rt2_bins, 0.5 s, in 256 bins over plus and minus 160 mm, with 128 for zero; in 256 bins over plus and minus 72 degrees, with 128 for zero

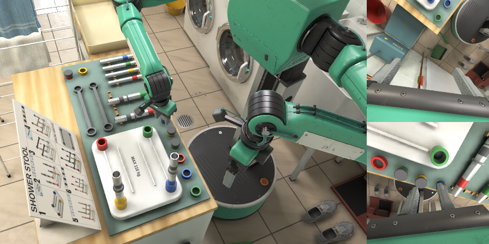R 490 -38 962, -15 -5 -99, 33 -94 -1, 38. L 524 372 1231, 0 -1 -100, -96 -26 1, 110. Base. Camera 921 592 1906, -41 -48 -78, -82 56 8

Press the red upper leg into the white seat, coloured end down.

0 124 69 120 120 153 105 167 128 128 128 128 128 128 0 128 128 128
